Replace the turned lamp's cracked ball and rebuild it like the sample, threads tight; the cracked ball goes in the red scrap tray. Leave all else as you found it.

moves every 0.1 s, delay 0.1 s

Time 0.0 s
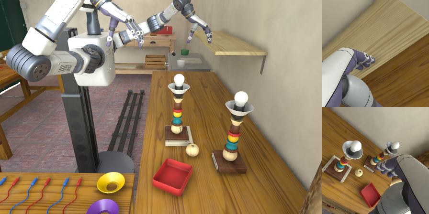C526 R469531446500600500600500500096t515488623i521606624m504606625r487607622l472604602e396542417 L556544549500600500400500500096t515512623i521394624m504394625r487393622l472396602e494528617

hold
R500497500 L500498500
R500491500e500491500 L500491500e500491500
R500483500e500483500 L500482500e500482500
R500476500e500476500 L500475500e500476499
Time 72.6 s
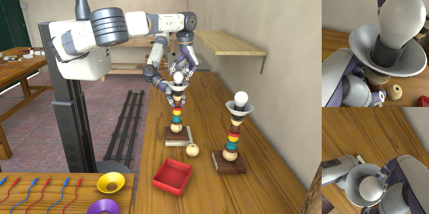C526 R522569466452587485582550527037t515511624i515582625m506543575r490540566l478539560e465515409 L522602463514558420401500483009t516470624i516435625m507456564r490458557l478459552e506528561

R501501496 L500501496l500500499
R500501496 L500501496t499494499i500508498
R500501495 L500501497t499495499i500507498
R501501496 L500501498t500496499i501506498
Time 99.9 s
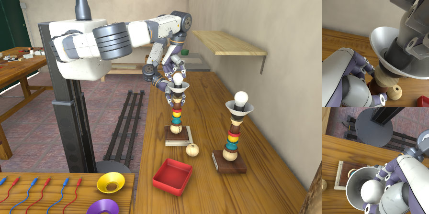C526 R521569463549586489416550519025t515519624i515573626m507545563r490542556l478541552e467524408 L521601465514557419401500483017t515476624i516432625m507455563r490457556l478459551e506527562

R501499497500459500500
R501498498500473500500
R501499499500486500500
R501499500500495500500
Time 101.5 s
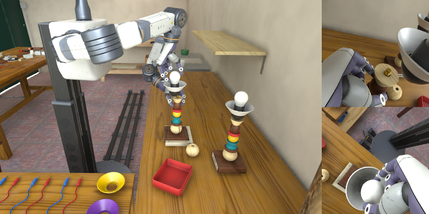C526 R515565455550586499414550502025t515519624i515573626m507545563r490542556l478541552e459523400 L521601465514557419401500483017t515476624i516432625m507455563r490457556l478459551e506527562

R489501486500519500500 L500483500e497482501
R489502486500519500500 L500470500e494469502
R489503486500519500500 L499460500e490459503
R490506486500520500500 L498457502e488457505
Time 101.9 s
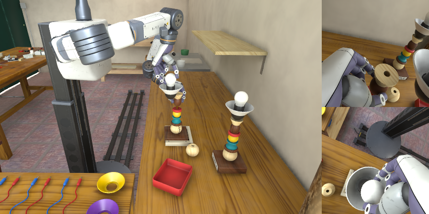C526 R511566449548586485418550526025t515519624i515573626m507545563r490542556l478541552e453524396 L522592465514557419401500483017t515476624i516432625m507455563r490457556l478459551e504516563

R490508486500520500500 L496462506e487461507
R491509488500519500500 L491477518
R493510490500519500500 L485490531
R494511491500519500500 L480499542
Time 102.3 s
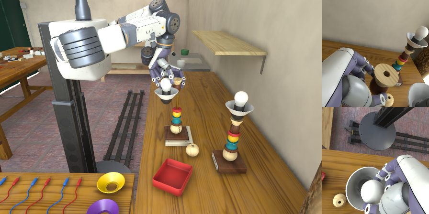C526 R506569443542586472428551548025t515519624i515573626m507545563r490542556l478541552e448526393 L519579469514557419402500483017t516476624i516432625m507455563r490457556l478459551e500504569

R494513492500519500500 L477502548
R494515492500519500500 L474505550500501500500e497493533
R494517491500519500500 L474509549e495493527
R494518491500519500500 L477520544e501506520
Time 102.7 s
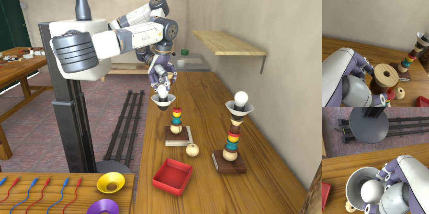C526 R504575439533586462444551566025t515519624i515573626m507545563r490542556l478541552e444529390 L509580489514557419401500483017t516476624i516432625m507455563r490457556l478459551e499502582

R494519491500519500500 L481533537e510525515
R495519492500519500500 L487545525
R496520492501520500500 L493553514
R496520491501520500500 L497557505
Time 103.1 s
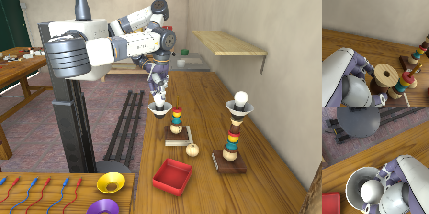C526 R501583435521586454464551578025t515519624i515573626m507545563r490542556l478541552e440532388 L502595503514557419401500483017t516476624i516432625m507455563r490457556l478459551e505516584

R495519491500519500500 L499557501
R495519492500519500500 L500557500e508556491
R496518494500519500500e495504498 L500556500e504559501
R497518495500519500500e493503497 L500554501e499558505
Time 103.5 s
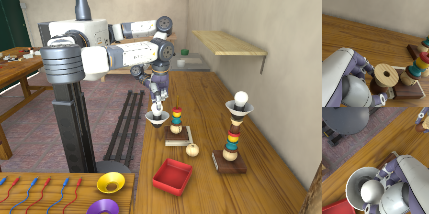C526 R499591431508587451487550586025t515519624i515573626m507545563r490542556l478541552e437535386 L502618503514557419401500484017t516476624i516432625m507455563r490457556l478459551e508539581

R498518496500518499500 L500550501e496551505
R498524495500518499500 L500538501e495537503
R497531494500519500500 L499526500e496524502
R498535495500519500500 L500515500e497514501
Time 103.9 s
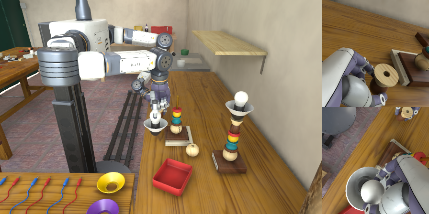C526 R497600430495586450511550586025t515519624i515573626m507545563r490542556l478541552e435537385 L502637503514557419401500484017t516476624i516432625m507455563r490457556l478459551e507556582

R500534497500519500500 L500511500
R501534499500519500500
R502532500500518500500 L500502500
R501528500500515499500
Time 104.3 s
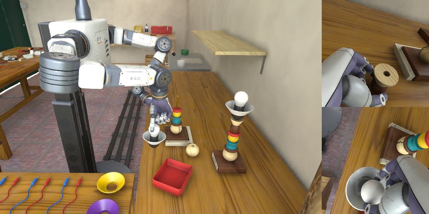C526 R497615429481586453533550580025t515519624i515573626m507545563r490542556l478541552e436542386 L502640503514557419401500484017t516476624i516432625m507455563r490457556l478459551e506558582

R501522499500511499500
R500516499
R500511500
hold
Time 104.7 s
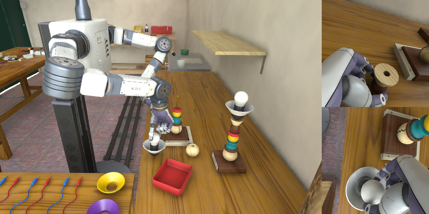C526 R497623428475586456544550575025t515519624i515573626m507545563r490542556l478541552e437545386 L502641503514557419401500484017t516476624i516432625m507455563r490457556l478459551e506558582

hold
R500500500
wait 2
Rt500507499i501492499 Lt501493499i501507499
Rt500501500i500500501 Lt500501500i500501500
Rt500498500i500502500 Lt500502500i500498500
Rt500496500i500504500 Lt500504500i500496500
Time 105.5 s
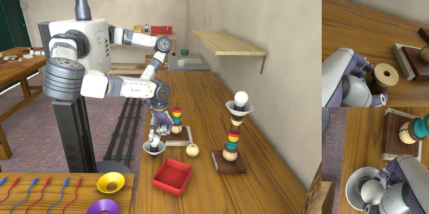C526 R497624429476587456543550575027t515518624i515574626m507545563r490542556l478541552e437545386 L502641503514557419401500484019t516477624i516431626m507455563r490457556l478459551e506558582

Rt500490500i500511499m500499503r500499502l500500502 Lt500510500i500489500m500501503r500501502l500501501
Rt500485500i500515499m500500506l500499504 Lt499517500i500482500m500501507r500503503l501503503
Rt500490500i500511499m500499507r500499506l500499503 Lt499514500m500502507r500501505l501502505
Rt500496500i500505500m500500506r500499504l501498503 Lt499508500m500500506r500501503
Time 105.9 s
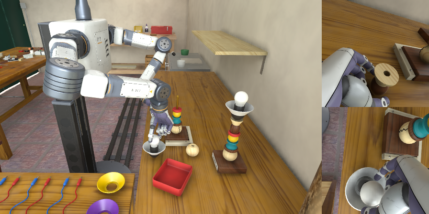C526 R497624428476587456543550575045t515506624i515587625m507544568r490541558l478540554e437545386 L502641503514557419401500484039t516490625i515416626m507456568r490459558l479461553e506558582

Rm500500505l501499503 Lt500502500m500500505r500500502l500500502
Rr500500502l501499503 Lr500500502l500500502
Ri500499500r500500502 Lr500500502l500500503
Rr500500502l500500502 Lr500500502
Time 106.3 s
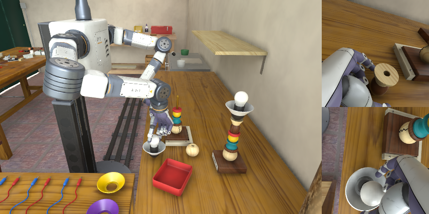C526 R497624428476587456543550575048t515504624i515590625m507544574r490540563l479539558e437545386 L502641503514557419401500483045t515495624i515411625m507457574r490459562l478461557e506558582

R500496500r500500502 L500497504r500500502l501500504
R500487500r500500502 L499493510r500500502e500495514
R502475501 L498483515r500500502e500489523
R505463503 L497470517l500500499e500480526
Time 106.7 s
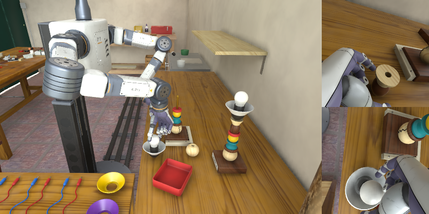C526 R497621428476587456543550575047t515504624i515589625m507544574r490540566l478539559e436543386 L502639506514557419401500483045t515495624i515411625m507457574r490459565l479461561e506556587

R508462505502502500500 L498457513r500501501e501468524
R510473505504505500500 L500449504
R512486504507509499500 L505453490501500501500
R514492504510512498500 L512465476502500501500
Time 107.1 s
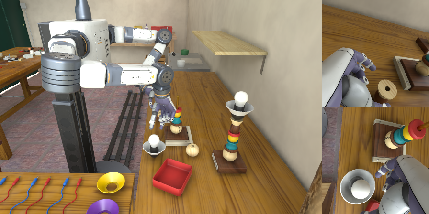C526 R500608431474588461547547575047t515504624i515589625m507544574r490540566l478539559e436540386 L501621510514557419401500483045t515495624i515411625m507457574r490460566l479461560e507541593

R515495505512515497500 L520480463502500501500
R518497506512515497500e499500499 L525493454503500500500
R520498507512515497500e500500500 L528501449504500500500
R521499509512515497500 L528504448504500501500
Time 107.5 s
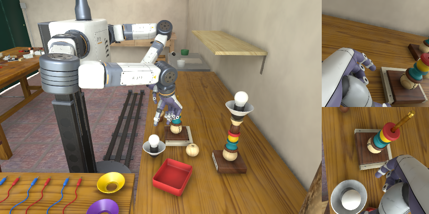C526 R507606434472594481563533570047t515504624i515589625m507544574r490540566l478539559e436541386 L509614494513561422401500483045t515495624i516411625m507457574r490460566l479461560e508535580

R521499509513516496500 L526505451503500501500
R521499509513516496500 L521509455
R520499509512515497500 L515513463502500500500e496508462
R521499509512515497500 L510517469e496510468
